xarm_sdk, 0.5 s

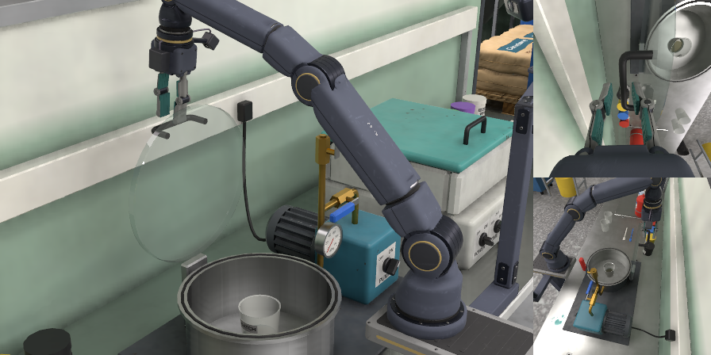R 611 79 1280, 14 0 -99, -99 0 -14, 30. Camera -357 1018 1716, 57 -72 -39, -79 -62 -1
arm.set_servo_cartesian([611.2, 79.5, 1280.3, -172.2, 0.0, -89.8])
arm.set_gripper_position(266)

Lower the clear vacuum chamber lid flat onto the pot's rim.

arm.set_servo_cartesian([610.3, 80.2, 1251.3, -176.2, 0.1, -89.8])
arm.set_gripper_position(62)
